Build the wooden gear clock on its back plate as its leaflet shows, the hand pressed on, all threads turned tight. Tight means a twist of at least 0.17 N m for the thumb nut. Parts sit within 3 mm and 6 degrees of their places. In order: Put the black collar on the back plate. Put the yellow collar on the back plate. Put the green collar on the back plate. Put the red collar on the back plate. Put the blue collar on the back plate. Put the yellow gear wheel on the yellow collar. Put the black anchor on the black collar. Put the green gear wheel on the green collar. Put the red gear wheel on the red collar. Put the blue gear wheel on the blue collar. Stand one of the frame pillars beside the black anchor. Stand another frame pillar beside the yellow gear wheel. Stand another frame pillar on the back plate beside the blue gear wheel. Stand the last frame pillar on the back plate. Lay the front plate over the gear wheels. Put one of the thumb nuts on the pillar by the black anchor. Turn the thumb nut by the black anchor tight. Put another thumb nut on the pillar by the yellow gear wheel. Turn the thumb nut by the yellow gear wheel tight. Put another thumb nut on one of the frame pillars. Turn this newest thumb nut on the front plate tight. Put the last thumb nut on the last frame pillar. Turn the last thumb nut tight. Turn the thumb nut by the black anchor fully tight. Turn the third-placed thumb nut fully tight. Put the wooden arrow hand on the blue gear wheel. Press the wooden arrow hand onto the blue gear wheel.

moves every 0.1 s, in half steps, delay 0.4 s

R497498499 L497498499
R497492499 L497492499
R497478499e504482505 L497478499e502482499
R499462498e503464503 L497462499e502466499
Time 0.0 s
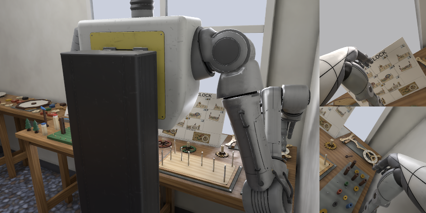C517 R612604461500600500543500590103t509490633i525612635m507613635r489613631e564606381 L542571572500600500457500410104t509510633i525388635m506387635r489387631e441507555

R499452498e501454502 L498452496e502456499
R497456497e499456503 L497456497e503460501
R497468499e498466501 L497468497e503470501
L497486499
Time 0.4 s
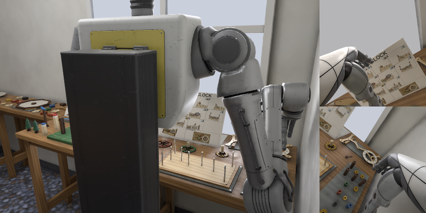C517 R612600461500600500543500590103t509490633i525612635m507613635r489613631e565602381 L542567572500600500457500410104t509510633i525388635m506387635r489387631e441503555

hold
hold
hold
hold
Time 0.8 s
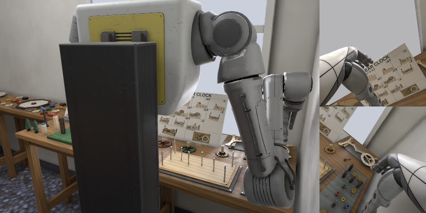C517 R612594461500600500543500590103t509490633i525612635m507613635r489613631e564595381 L541561572500600500457500410104t509510633i525388635m506387635r489387631e441497555

hold
Ri498500500m499490500r500496501
Ri495500500m498463491r499475498
R497498499i493500500m499441467r499439478
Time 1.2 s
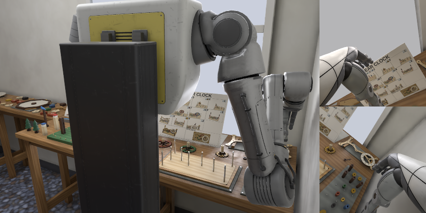C517 R612594461500600500543500590103t509490633i525612635m507613635r489613631e564596381 L542561572500600500457500410104t509510633i525388635m506387635r489387631e441497555

Ri494500499m501448450r500436450
Rr502459444
Rr502489461
Rm501498492r501500485
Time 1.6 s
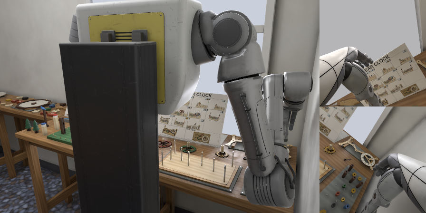C517 R612594461500600500543500590087t509490633i520612635m505575626r487584629e564596381 L542561572500600500457500410104t509510633i525388635m506387635r489387631e441497555

Rm500499495r500500496
Rt500504501i499500500 L492498501
Rt501508501i499497500m500500498r500500499 L472498505
Rt502510501i500494500 L450498510
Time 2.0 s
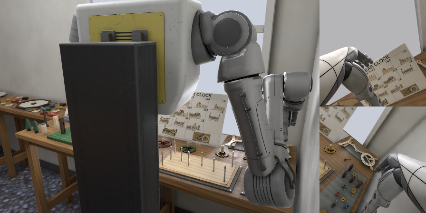C517 R612594461500600500543500590071t509490633i517608636m506547584r489544573e564596381 L542561572500600500457500410104t509510633i525388635m506387635r489387631e441497555

Rt502511500i500491500 L427498517
Rt502509499i500491499 L412498522e416492496
Rt502509497i500490496 L400498524e409488490
Rt502509494i500490493 L400498524e405486485
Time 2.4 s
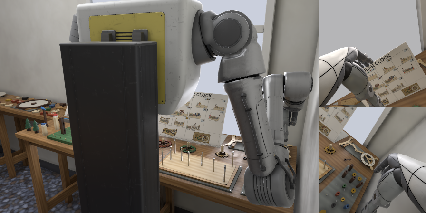C517 R612594461500600500543500590059t510499634i516602636m507547580r489543571e564596381 L535561573500600500457500410104t509510633i525388635m507387635r489387631e436497555

Rt503510491i500491490 L409500521e417488483
Rt503510491i500491491 L423498519
Rt502510494i500491495 L441496514
Rt502509497i501490498 L460498508
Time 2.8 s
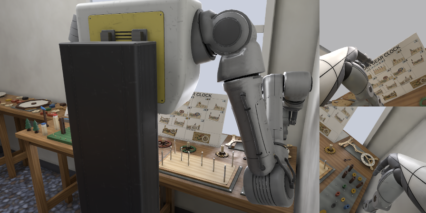C517 R611594461500600500543500590040t513511630i517589631m507547580r489543571e564596381 L516561579500600500457500410104t509510633i525388635m506387635r489387631e418495553

Rt501507499i501490500 L480500504
Ri501494500 L494500500
Rt501503500i501495500
Rt501503500i501496500
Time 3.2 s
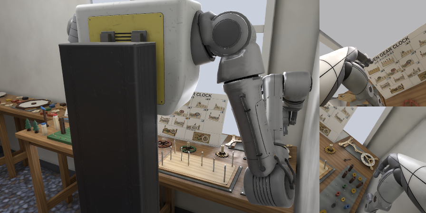C517 R611594461500600500543500590022t515523622i517577624m507547580r489543571e565596381 L505561581500600500457500410104t509510633i525388635m506387635r489387631e406493550

Rt500503500i500496500
Rt501505500
R498498496t500502500 L498496494
R498496496t500507498i501492497m500500499r500500499
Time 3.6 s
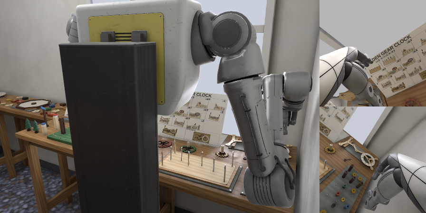C517 R612594461500600500543500590016t516527622i518571624m507547580r489543571e565596381 L505561582500600500457500410104t509510633i525388635m506387635r489387631e405493549

Rt500502500i500500499m500501500r500500501
Ri500501500m500500501r500500501
Rm500500501
hold
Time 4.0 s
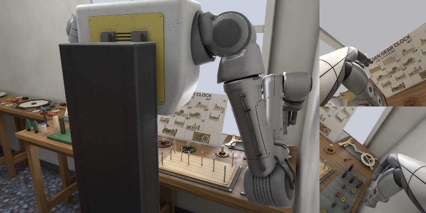C517 R611593461500600500543500590007t517532622i519566623m507547579r489543571e565596381 L505561581500600500457500410104t509510633i525388635m507387635r489387631e405493549

Rr500500499 B499504501
B497514504
B493528507
L487498501 B490541511
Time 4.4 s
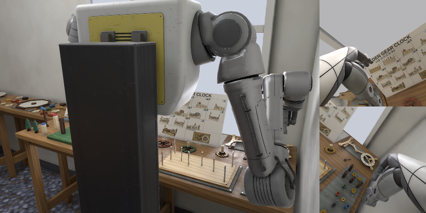C517 R611593461500600500543500590009t517532622i518569624m507547580r489543572e565596381 L505561581500600500457500410104t509510633i525388635m506387635r489387631e405493549

B487552514
B485560516
B484564516
B484564517
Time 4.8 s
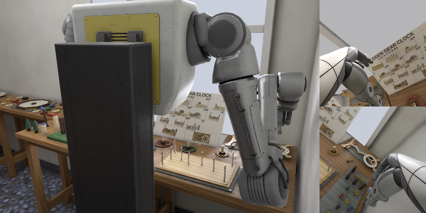C517 R602594465499600500542500591009t517532622i518569624m507547580r489543571e555596385 L493561583499600500458500409104t509510633i525388635m507387635r489387631e392493550

B485562517
R503502497 B486557515
B488549513
B491538510
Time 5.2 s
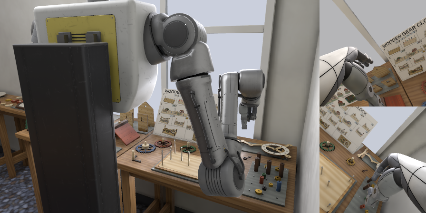C517 R572593476500600500537500593009t517532622i518569624m507547580r489543571e531596393 L457561589500600500463500407104t509510633i525388635m507387635r489387631e361493551

B494525507
B497512503
hold
hold
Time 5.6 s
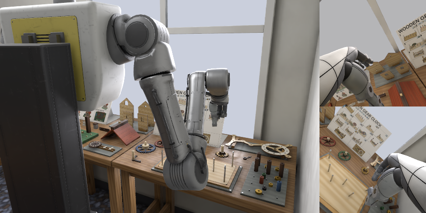C517 R548593484501600500534500594009t517532622i518569624m507547580r489543571e511596399 L429561593500600500466500406104t509510633i525388635m506387635r489387631e335493550

hold
hold
hold
hold
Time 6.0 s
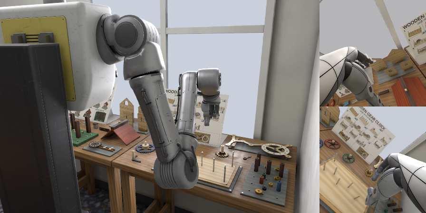C517 R546594485500600500533500594009t517532622i518569624m507547580r489543571e508596400 L427561593500600500467500406104t509510633i525388635m507387635r489387631e332493551

hold
hold
R520506485500506500500
R538510471500514500500
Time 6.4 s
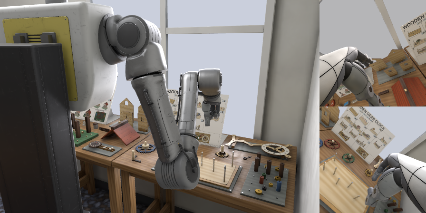C517 R545593485500600500533500594009t517532622i518569624m507547580r489543571e508596400 L426561593500600500467500406104t509510633i525388635m506387635r489387631e331493550

R556516457500522500500
R569520447500528500500
R583526439502534499500
R592528434500536500500
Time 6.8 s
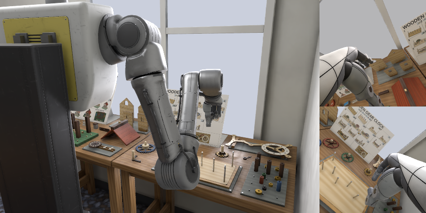C517 R549595483500600500537500593009t517532622i518569624m507547580r489543571e508596398 L427561593500600500467500406104t509510633i525388635m506387635r489387631e331493550

R596530430499538498500e495498489
R596528430499538498500
R593530431499538498500
R592526434499536498500
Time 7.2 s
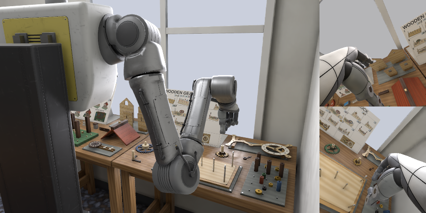C517 R565600471499600500557500582009t517532622i518569624m507547580r489543571e506595393 L427561593500600500467500406104t509510633i525388635m506387635r489387631e331493550

R581524440498532496500
R570520449498528496500
R553516461499522498500
R538510471499516498500
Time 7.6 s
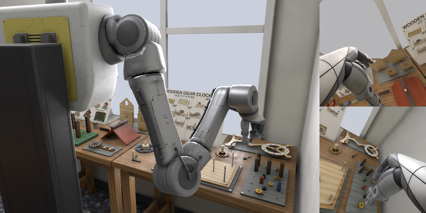C517 R587606456499600501578501563009t517532622i518569624m507547580r489543571e507594391 L427561593500600500467500406104t509510633i525388635m506387635r489387631e331493550

R520504485
R507498495499504498500
R499498498
hold
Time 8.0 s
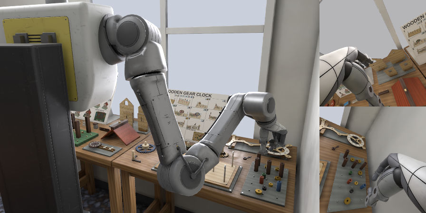C517 R597610449499600500586501551009t517532622i518569624m507547580r489543571e509593392 L427561593500600500467500406104t509510633i525388635m506387635r489387631e331493550

hold
hold
R499512507500534500500t499497500i499503500
R497528514500568500500
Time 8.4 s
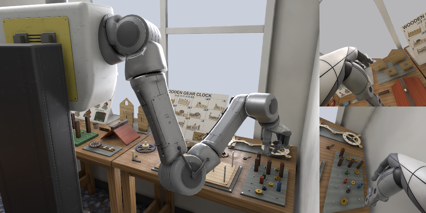C517 R598610449500600500586500551009t517532622i518569624m507547580r489543571e510594392 L427561593500600500467500406104t509510633i525388635m506387635r489387631e331493550

R496536521500586500500e466528596
R497536523497588499500t500499500i500501500e490512569
R498536520497590499500e510504554
R499538518499588498500e514502570
R499544513499584498500e506502586
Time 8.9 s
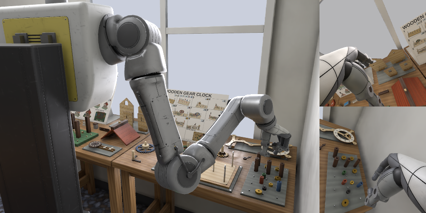C517 R598613451499600501597501523013t516530622i518571624m507547580r489543571e504598405 L427561592500600500467500406104t509510633i525388635m507387635r489387631e331493550

R498550512497574499500e504500592
R497550508497558499500
R497542503498542501500
R499524498500522500500
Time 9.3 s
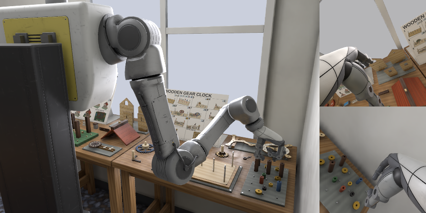C517 R598622455500600501590500456013t516530622i518572624m507547580r489543571e505599418 L427561593500600500467500406104t509510633i525388635m507387635r489387631e331493550

R499508498
hold
hold
R499500498
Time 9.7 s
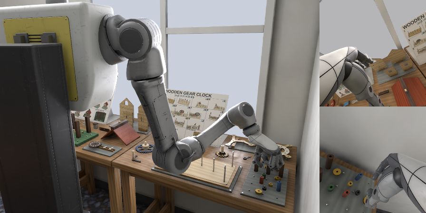C517 R598631456500600500572500431013t516530622i518572624m507547580r489543571e505598429 L427561593500600500467500406104t509510633i525388635m506387635r489387631e331493550

hold
R499512498
R499534498
R499556498500502500500
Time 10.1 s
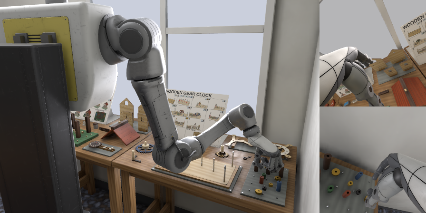C517 R598631456500600500572500430013t516530622i518572624m507547580r489543571e505598429 L427561593500600500467500406104t509510633i525388635m506387635r489387631e331493550

R499568498
R499566498
R499554498
R501538497
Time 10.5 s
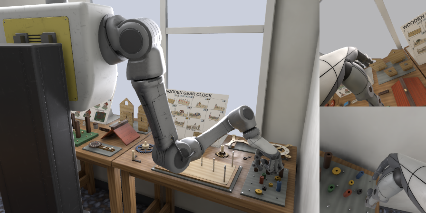C517 R598638456500600500572500430013t516530622i518572624m507547580r489543571e504599429 L427561593500600500467500406104t509510633i525388635m507387635r489387631e331493550

R499528498
R499520498
hold
hold
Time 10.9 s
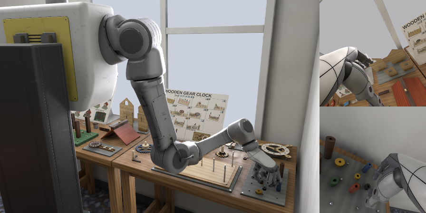C517 R598650456500600500571500430013t516530622i518572624m507547580r489543571e504599429 L427561593500600500467500406104t509510633i525388635m507387635r489387631e331493550

hold
hold
hold
Rt500504500i500497500
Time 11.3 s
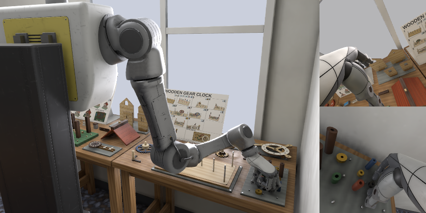C517 R598652456500600500571500430013t516530622i518572624m507547580r489543571e504599429 L427561593500600500467500406104t509510633i525388635m506387635r489387631e331493550

Rt501505500i501495500
Rt501505500
Rt501505500i501495500
Rt501505500i500495500
Rt501505500i500495500
Rt500501500i500499500
Rt500503498i500497498m500500499
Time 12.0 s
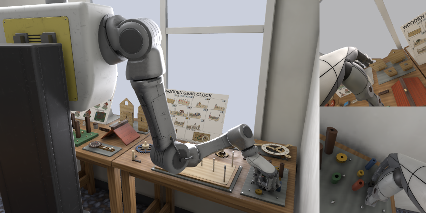C517 R598652456500600500571500430006t517534622i519567624m507547580r489543571e503599429 L427561593500600500467500406104t509510633i525388635m506387635r489387631e331493550

Rt500506498i501494497m500500497r500500497
Rt500508497i501492496m500500496
R499492498t500507498i501493497r500500497
R499482498t500508498i501493497m500500497r500500497
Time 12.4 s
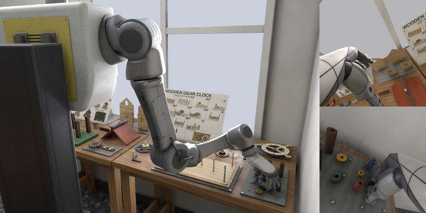C517 R598652456500600500571500430003t517537623i519565624m507547580r489543571e503599429 L427561593500600500467500406104t509510633i525388635m506387635r489387631e331493550

R499466498t500508498m500500497r500500497e506498498
R499454498t500507498m500500497r500500497e507498497
R499436498t500507497m500500497r500501497
R499416498t500507497m500500497r500501497
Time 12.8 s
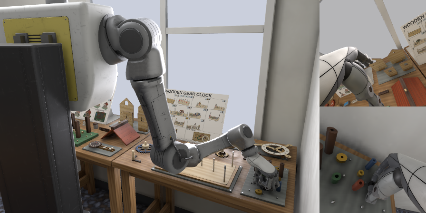C517 R598651456500600500571500430001t518538622i519564623m507547576r489543568e503599429 L427561593500600500467500406104t509510633i525388635m506387635r489387631e331493550

R481412512500488500500t500507497m500500497r500501497
R448428532500468500500t500507498m500500497
R416456552498450501500t500507498m500501497r500501498e446512470
R398478566500438500500t500507498e453510435
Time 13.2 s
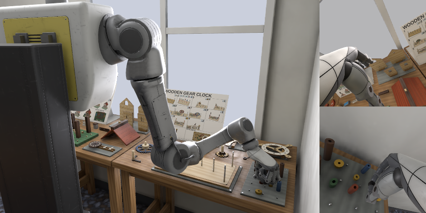C517 R598641456500600500571500430001t518538622i519564623m507547573r489544564e504599429 L427561593500600500467500406104t509510633i525388635m507387635r489387631e331493550

R391492571500432500500t500507498r500502499e486502400
R387500573501430502500t500507498m500501499e522490382
R387504571502428504500t500507498e532484400
R385506572502428504500t500507498e515488433
